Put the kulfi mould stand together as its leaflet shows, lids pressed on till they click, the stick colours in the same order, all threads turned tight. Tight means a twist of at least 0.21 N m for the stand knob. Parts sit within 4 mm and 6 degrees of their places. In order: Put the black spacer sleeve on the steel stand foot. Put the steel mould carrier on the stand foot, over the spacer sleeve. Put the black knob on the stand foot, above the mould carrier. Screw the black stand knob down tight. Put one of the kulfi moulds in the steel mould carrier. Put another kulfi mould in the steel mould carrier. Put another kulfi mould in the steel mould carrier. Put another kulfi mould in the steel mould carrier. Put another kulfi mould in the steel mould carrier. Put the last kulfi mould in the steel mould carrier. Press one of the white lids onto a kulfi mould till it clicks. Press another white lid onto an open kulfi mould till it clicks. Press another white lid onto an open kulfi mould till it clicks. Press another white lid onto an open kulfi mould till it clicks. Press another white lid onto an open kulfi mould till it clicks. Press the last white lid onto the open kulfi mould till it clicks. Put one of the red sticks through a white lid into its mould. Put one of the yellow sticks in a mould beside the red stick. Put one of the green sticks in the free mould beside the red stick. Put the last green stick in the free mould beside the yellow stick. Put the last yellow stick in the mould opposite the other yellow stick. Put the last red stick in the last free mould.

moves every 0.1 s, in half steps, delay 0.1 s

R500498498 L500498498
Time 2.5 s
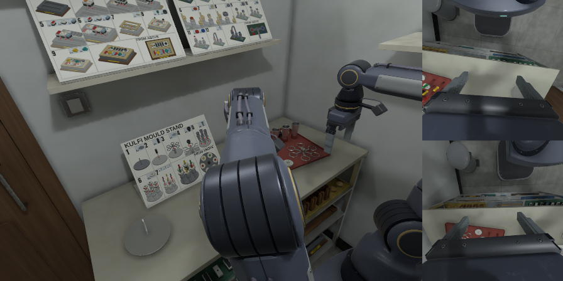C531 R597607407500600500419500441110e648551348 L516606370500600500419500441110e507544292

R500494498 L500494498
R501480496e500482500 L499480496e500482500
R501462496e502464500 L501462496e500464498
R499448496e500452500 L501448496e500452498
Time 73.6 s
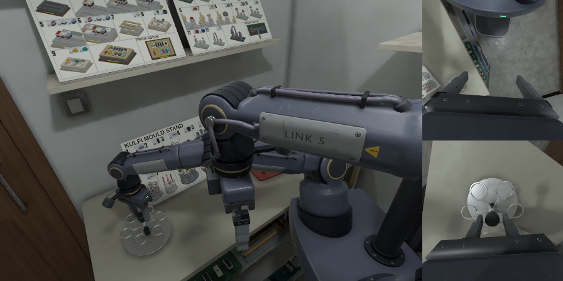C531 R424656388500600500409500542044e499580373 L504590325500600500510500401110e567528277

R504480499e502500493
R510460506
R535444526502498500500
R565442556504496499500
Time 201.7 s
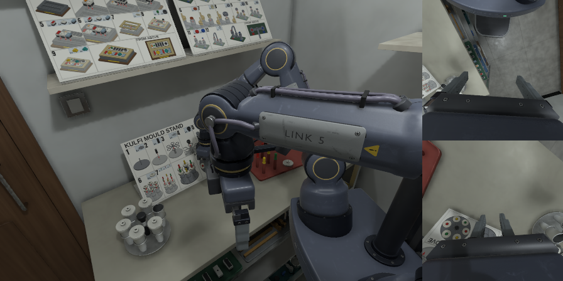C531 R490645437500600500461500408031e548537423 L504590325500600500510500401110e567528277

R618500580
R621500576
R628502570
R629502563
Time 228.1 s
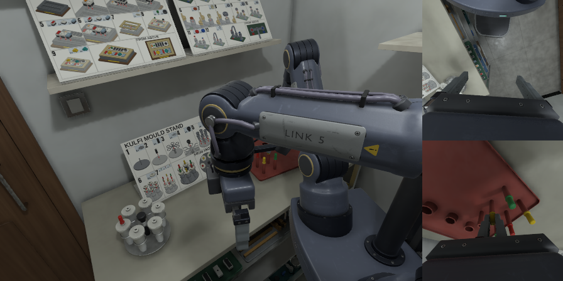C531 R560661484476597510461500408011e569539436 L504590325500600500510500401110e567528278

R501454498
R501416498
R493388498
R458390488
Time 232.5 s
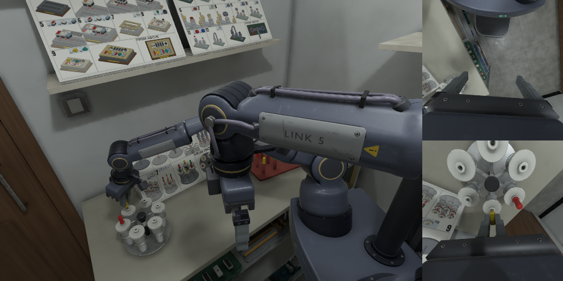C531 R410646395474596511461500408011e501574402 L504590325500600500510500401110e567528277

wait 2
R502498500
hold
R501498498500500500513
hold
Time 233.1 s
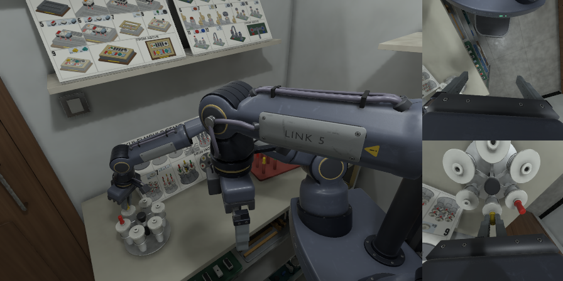C531 R410648395474596510461500408011e501575402 L504590325500600500510500401110e567528277

R502496500
hold
hold
hold
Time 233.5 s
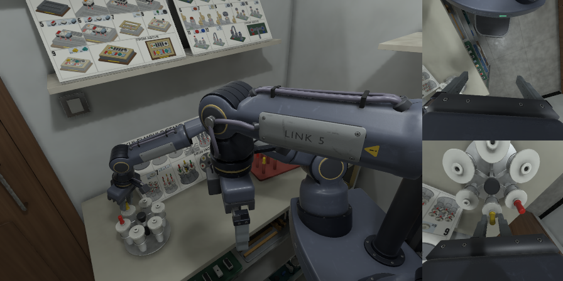C531 R410648395474596510461500408024e501575402 L504590325500600500510500401110e567528277

R504494499
R504478499
R504454499
R504416499
R515390503
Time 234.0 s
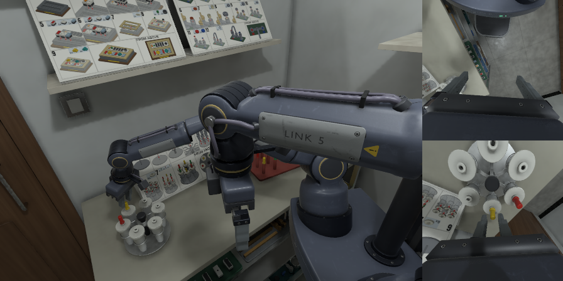C531 R410642395474596510461500408024e502573402 L504590325500600500510500401110e567528277

R549408517500500498500
R588444532499500496500
R616482544499500494500
R629504549496500493500e590426565
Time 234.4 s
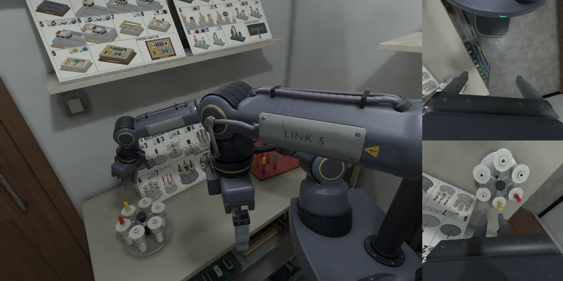C531 R422626400476596510461500408024e511560406 L504590325500600500510500401110e567528277

R634518552496500493500e591438560
R635524558496500493500e593446552
R633522558496500493500e590452540
R632524563498500492500e589460534
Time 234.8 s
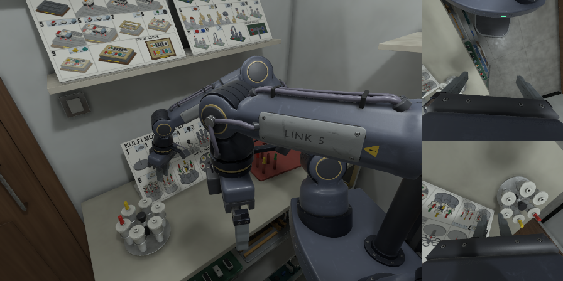C531 R448630411480598508461499408024e530545418 L504590325500600500510500401110e567528277

R631524565498500492500
R628524570498500490500
R621522574496500491500
R620522580496500493500
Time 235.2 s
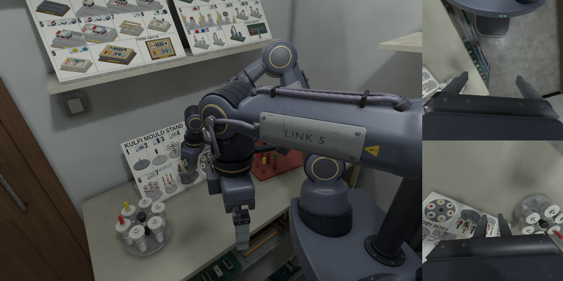C531 R474635425485599506461500408024e548537424 L504590325500600500510500401110e567528277

R617524585498500492500
R614524590498500492500
R609522593498502492500
R606522598498502492500
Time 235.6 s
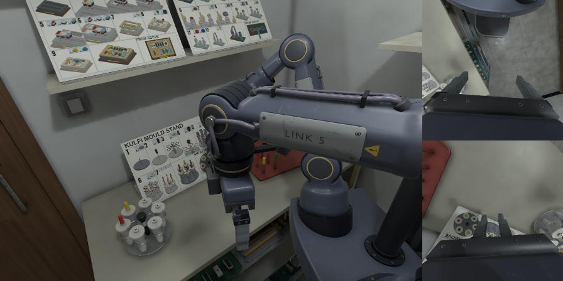C531 R497640442489599504461500408024e562534424 L504590325500600500510500401110e567528277

R600522599498500492500
R597522602496498493500
R594522607499500494500
R594522607499500494500
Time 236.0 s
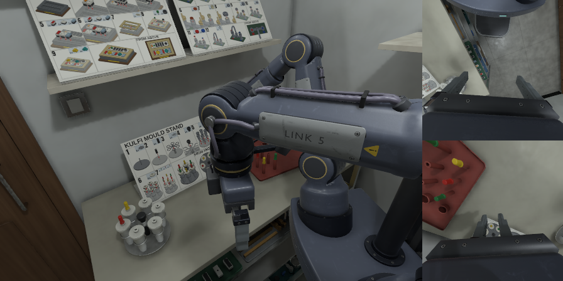C531 R517645463494600501461499408024e566533425 L504590325500600500510500401110e567528278

R589520606498500492500
R587520604498500492500
R570516586
R550512560499500496500
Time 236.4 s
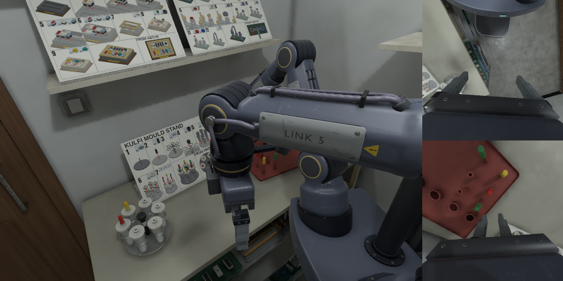C531 R535650485499600500460499408024e564538433 L504590325500600500510500401110e567528278

R526504531
R511500510
hold
hold
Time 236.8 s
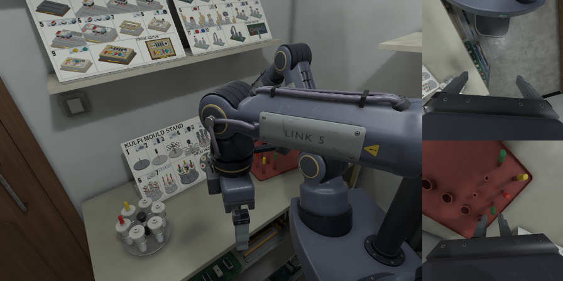C531 R539651491500600499461499408024e563541437 L504590325500600500510500401110e567528277

R501510498
R501524498
R503536497
R503540497
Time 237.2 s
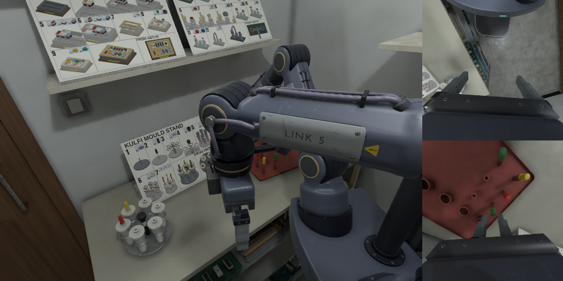C531 R539654491500600499461500408024e562542438 L504590325500600500510500401110e567528277

R503534497502496501500
R501524498502494501500
R501514498
R501508498500498500476
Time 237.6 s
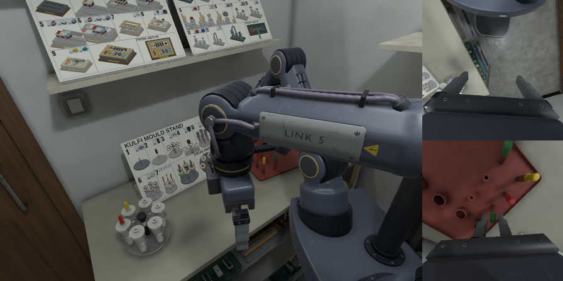C531 R539661491500600500463500407024e561544441 L504590325500600500510500401110e567528277

R502502500500502500500
R502498500500506500500
hold
hold
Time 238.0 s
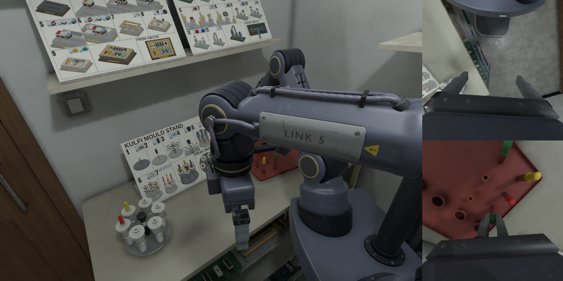C531 R539662491500600500461500408012e560545442 L504590325500600500510500401110e567528277

R502498500
R502496500
R502480500
R502454500
R501416498
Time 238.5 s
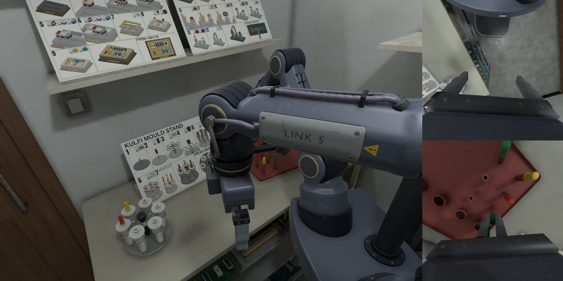C531 R539659491500600500461500408011e560545441 L504590325500600500510500401110e567528277

R499388496
R480380486
R454392472
R419426454
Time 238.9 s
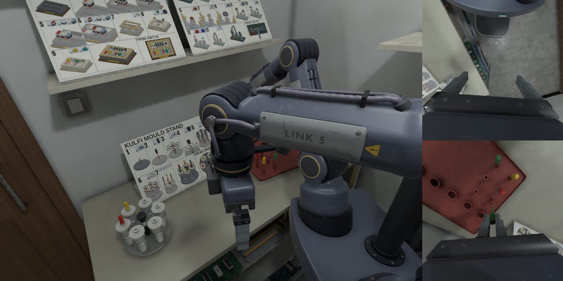C531 R537638489500600501461500408011e565537432 L504590325500600500510500401110e567528277

R393460442
R376486431
R377494427
R376498423e464516515
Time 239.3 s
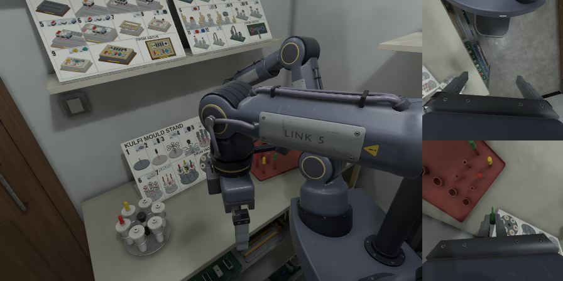C531 R515630478500600500461500408011e564535428 L504590325500600500510500401110e567528278

R383498424
R386498421
R387498414
R391498409
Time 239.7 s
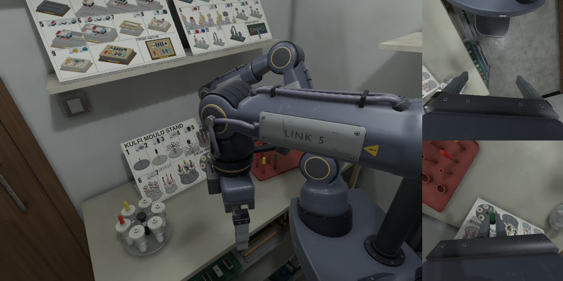C531 R490630462500600500461500408011e556538430 L504590325500600500510500401110e567528278

R392498405
R400498401
R403498396
R408498393
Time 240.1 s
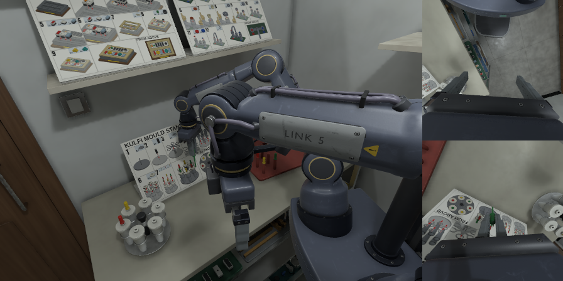C531 R469630443500600500461500408011e542543429 L504590325500600500510500401110e567528277

R413498387
R419498386
R422498381
R428498380
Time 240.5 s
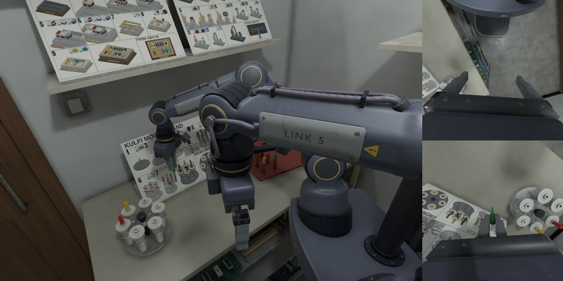C531 R451630420500600500461500408011e528549422 L504590325500600500510500401110e567528277

R431498375
R434498374
R439498375
R441498376
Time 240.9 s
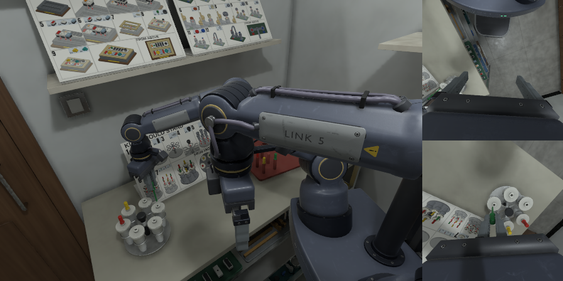C531 R436630395500600500461500408011e514557409 L504590325500600500510500401110e567528277

R447498383
R459500407
R476500442
R490498474
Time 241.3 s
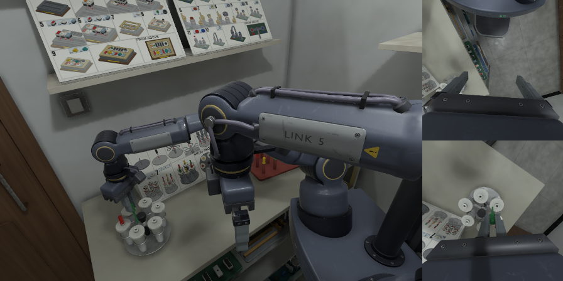C531 R426630374500600500461501408011e503568392 L504590324500600500510500401110e567528277

hold
R502498500
hold
R502500500
R502508501500500502500
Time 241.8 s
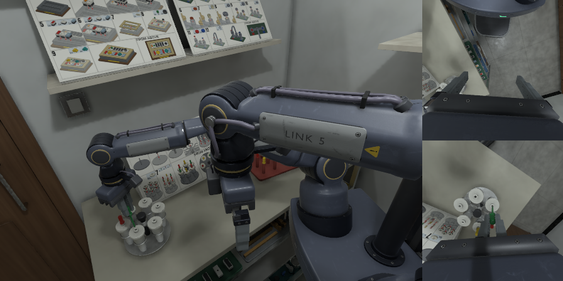C531 R425630371500600500461500408011e502571389 L504590325500600500510500401110e567528277

R502518501
R502522501500500502500
R502522501500500502500
R502534501
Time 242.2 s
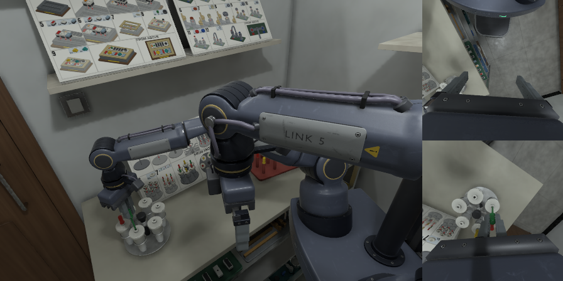C531 R425634372499600500461500408011e502571390 L504590325500600500510500401110e567528277

R502548500e492516510
R502556500e490522511
R502554500
R504542499
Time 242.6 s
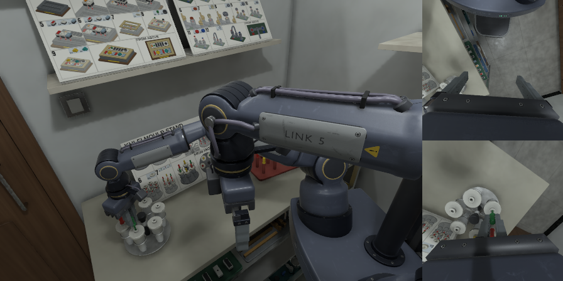C531 R425644372499600501461500408011e501573392 L504590325500600500510500401110e567528277

R504528499
hold
hold
hold
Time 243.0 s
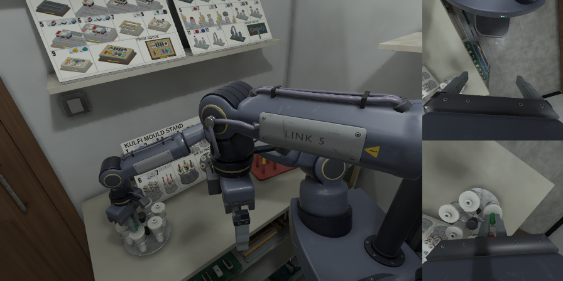C531 R425649372499600501461500408011e500575392 L504590325500600500510500401110e567528277

hold
hold
hold
R504498501
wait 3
R502498500500500500513
hold
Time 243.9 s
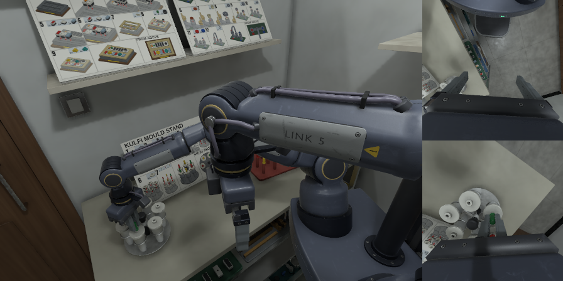C531 R425649372498600501461500408011e500574393 L504590325500600500510500401110e567528277

hold
hold
R502496500
R502494500
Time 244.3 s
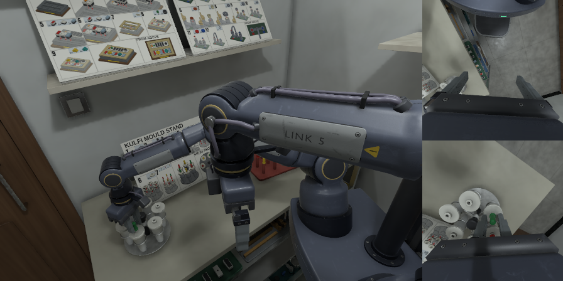C531 R425649372499600501461500408024e500575393 L504590325500600500510500401110e567528277

R502478500
R504454499
R504416501
R511392510
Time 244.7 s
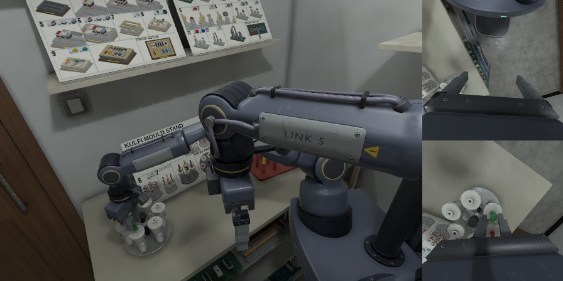C531 R425645372499600501461500408024e501573392 L504590325500600500510500401110e567528277

R536406545
R565444583
R584482607
R586504609500500500500
